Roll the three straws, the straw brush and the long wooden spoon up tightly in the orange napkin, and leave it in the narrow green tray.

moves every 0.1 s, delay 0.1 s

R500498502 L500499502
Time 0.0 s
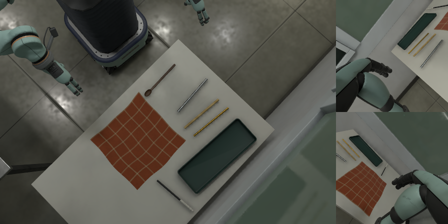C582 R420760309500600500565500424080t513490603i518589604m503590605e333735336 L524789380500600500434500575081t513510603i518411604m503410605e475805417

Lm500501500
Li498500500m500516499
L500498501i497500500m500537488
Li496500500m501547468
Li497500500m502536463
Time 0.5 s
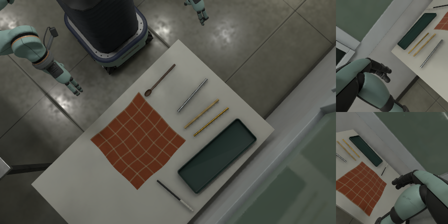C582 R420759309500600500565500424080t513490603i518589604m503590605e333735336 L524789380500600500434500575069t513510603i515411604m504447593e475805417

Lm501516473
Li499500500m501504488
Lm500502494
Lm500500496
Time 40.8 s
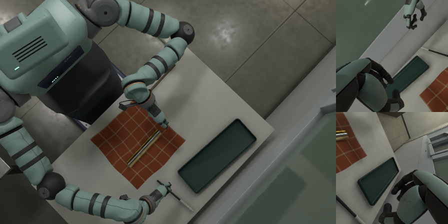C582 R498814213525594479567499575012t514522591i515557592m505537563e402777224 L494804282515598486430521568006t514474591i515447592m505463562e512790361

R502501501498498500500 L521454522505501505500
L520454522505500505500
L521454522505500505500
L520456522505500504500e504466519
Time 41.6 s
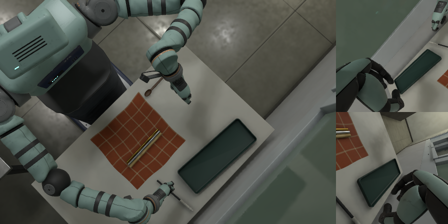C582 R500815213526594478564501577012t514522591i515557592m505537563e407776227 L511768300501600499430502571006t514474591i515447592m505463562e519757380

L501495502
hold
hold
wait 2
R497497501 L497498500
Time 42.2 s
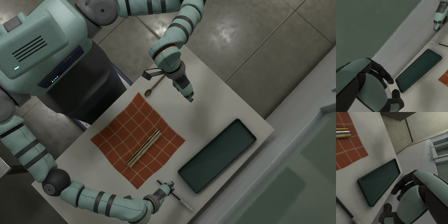C582 R500815213526594478564501577012t514522591i515557592m505537563e407776227 L512767301500600499430501572006t514474591i515447592m505463562e519756381

R496497501
hold
hold
R499498501
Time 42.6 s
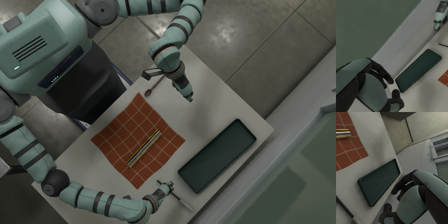C582 R499815213526594478564501577012t514522591i515557592m505537563e406776226 L512767301500600499430501572006t514474591i515447592m505463562e519756380

R499501501 L499502500e500497501
R499508501e504515501 L499508500e500491507
R499517501501500500500e504528499 L500515499501500500500e501493508
R499523500e503534496 L500521499e502500506
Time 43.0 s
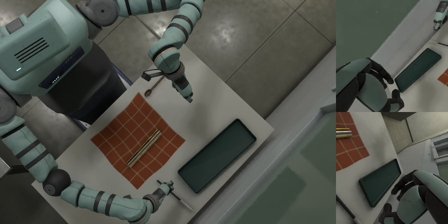C582 R499820213526594478564500577012t514522591i515557592m505537563e406783226 L512772301500600500430500571006t514474591i515447592m505463562e520753383

R499527499e502536495 L500526499e502507505
R499523499500500500500e502532494 L500522500e503511503
R498518501e501528492 L499517501e503513500
R498516501500500500500e501527492 L498516501500500501500e504514498
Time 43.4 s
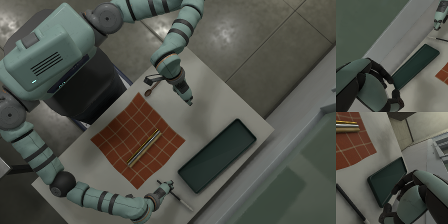C582 R500830213525594479564500577012t514522591i515557592m505537563e406794224 L512782300500600500430500571006t514474591i515447592m505463562e520756385

R498516500e502527492 L498517500e504516498
R499517500e502527491 L498517500500500500500e504517497
R499517501e502528491 L499516500e504518497
R499516501e501528490 L499517501e504518498
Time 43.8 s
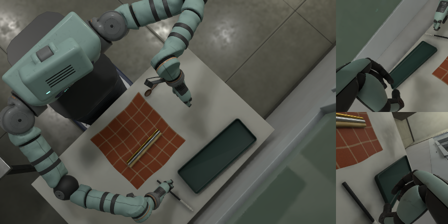C582 R499839213525594479564500577012t514522591i515557592m505537563e406807219 L512790300500600500430499571006t514474591i515447592m505463562e522762385

R499516501e501527489 L498517502e504519498
R498512500e501525488 L497513502e504519497
R498505501499500499500e502520488 L497506501499500499500e504516496
R498497501e501508493 L497499501
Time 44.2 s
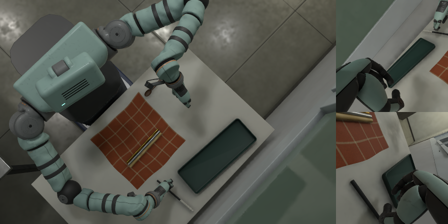C582 R499846213525594478564500577012t514522591i515557592m505537563e405819214 L512798300500600500430500571006t514474591i515447592m505463562e523770385

L498496502
hold
hold
hold
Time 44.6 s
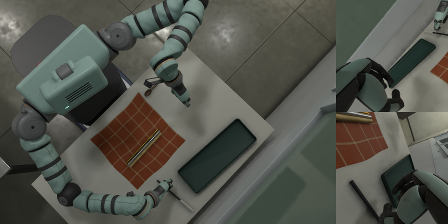C582 R499844213526594478564500577012t514522591i515557592m505537563e405821212 L511797301501600499430501571006t514474591i515447592m505463562e523771385

R507502495 L500506498
R514503489 L500511498
R518506486 L501512499501500501500
R519509486 L500510499
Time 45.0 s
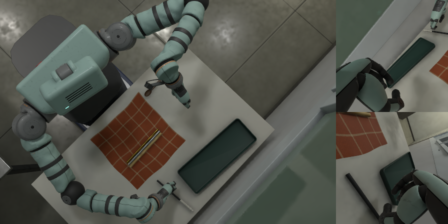C582 R504846210526594478564500577012t514522591i515557592m505537563e409820213 L512801300500600500430500571006t514474591i515447592m505463562e523772385

R515511489 L499505499
R509510493500500499500 L499501500
R503506497
hold
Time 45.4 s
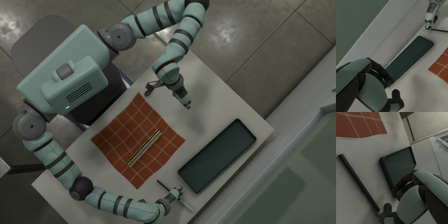C582 R510851205526594479564500577012t514522591i515557592m505537563e417818218 L512803300499600501430499571006t514474591i515447592m505463562e524773385

hold
hold
R497509501
R495519502499500501500
R496520501
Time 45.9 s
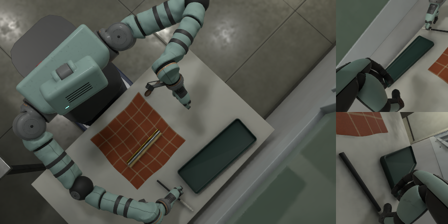C582 R510853205527594478564500577012t514522591i515557592m505537563e416819218 L512803300499600500430499571006t514474591i515447592m505463562e524773385

R498515501
R498511501
R498508501
R498504500
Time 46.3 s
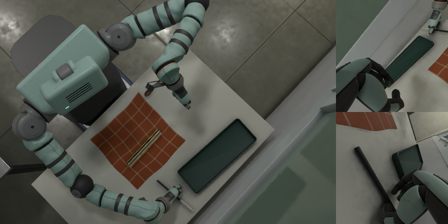C582 R509861206526594478564501577012t514522591i515557592m505537563e416823219 L512803300499600501430499571006t514474591i515447592m505463562e524773385

R498501500
hold
hold
Rt501505500i501496501 Lt499505500i499495500
L499498499
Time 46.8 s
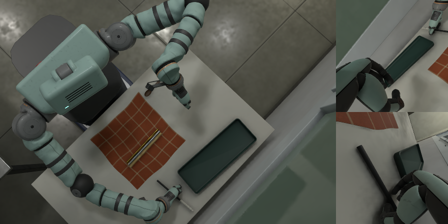C582 R509862206526594478564501577012t514522590i514557591m505537563e416823220 L512803300499600501430499571006t514474591i515447592m505463562e524773385

R498501500500500500500i500496501 Lt500504500
Ri500496501
Ri500496501
Rt500501500i501496501
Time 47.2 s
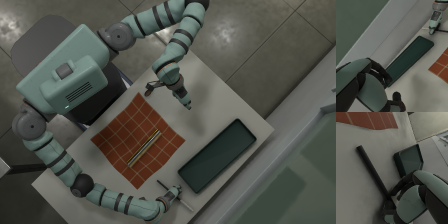C582 R509862206526594478564500577005t515527590i515553591m505536563e416823220 L512803300499600501430499571013t514479591i514442592m505463562e524773384

Rt500502500i501496500
Rt500502500i500496500
Rt500503500i500496501
Rt500503500i500496501
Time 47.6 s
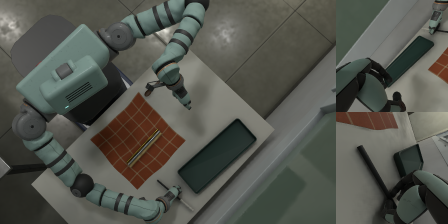C582 R509862206526594478564500577001t515529590i516547591m505536563e416823220 L512803300499600501430499571014t514479591i514442592m505463562e524774384

Rt501500500i500501500
Rt500502499i500499499m500500498
Rm500500497
Rt501503499i501497499
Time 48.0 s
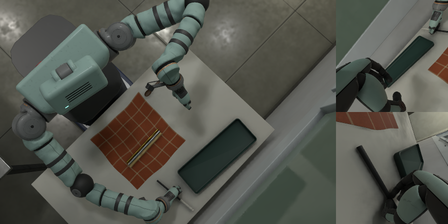C582 R509862206526594478564500577000t514530590i516547590m505537562e416823220 L512803300499600501430499571014t514479591i514442592m505463562e524774384

Rm500500497
Rm500500497
hold
Ri500497500m500500497
hold
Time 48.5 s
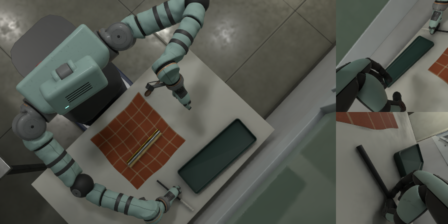C582 R509862206526594478564500577000t515530590i516547590m505537557e416823220 L512803300499600501430499571014t514479591i514442592m505463562e524773384

hold
Rm500501498
hold
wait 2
R498495500
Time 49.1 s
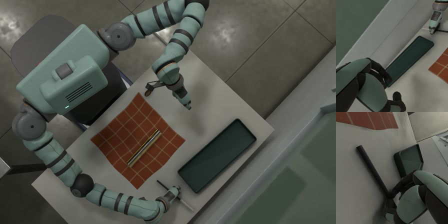C582 R509862206526594478564500577000t515530590i516546591m505538554e416823220 L512803300499600501430499571014t514479591i514442592m505463562e524773384

R498484500
R499474500t500503499
R498470501t500502499i500498499m500500501
R495471504m500499502
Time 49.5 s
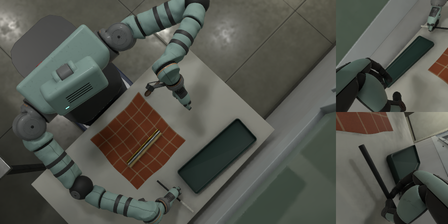C582 R509855205526594478564501577000t515530590i516546591m505538554e416821218 L512803300499600501430499571014t514479591i514442592m505463562e524773384

R490473507
R481479513m500500502 L499499500
R471485521
R469489523
